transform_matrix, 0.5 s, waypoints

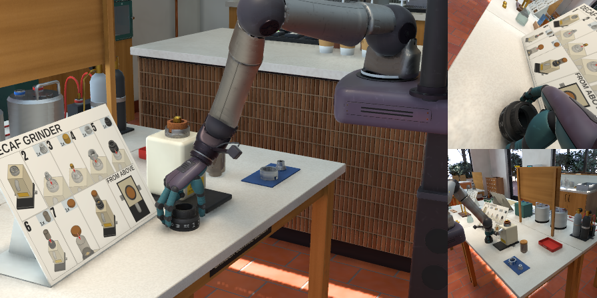R 471 237 24, 0 0 -100, 56 83 0, 81, tips 15 -2 124, 24 94 126, 6 94 125, -10 42 56, -22 41 51. Base. Camera -216 1616 675, 37 -88 -30, -92 -39 1
matrix: -0.826 0.564 0.000 0.471 0.564 0.826 -0.003 0.237 -0.002 -0.002 -1.000 0.024; gripper: 0.081; thumb: 0.015 -0.002 0.124; index: 0.024 0.094 0.126; middle: 0.006 0.094 0.125; ring: -0.010 0.042 0.056; little: -0.022 0.041 0.051
base: 0.000 0.000 0.000

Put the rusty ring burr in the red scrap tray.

matrix: -0.826 0.563 0.000 0.471 0.563 0.826 -0.003 0.237 -0.002 -0.002 -1.000 0.035; gripper: 0.088; thumb: 0.015 -0.005 0.124; index: 0.024 0.098 0.126; middle: 0.006 0.099 0.125; ring: -0.010 0.041 0.063; little: -0.022 0.040 0.057
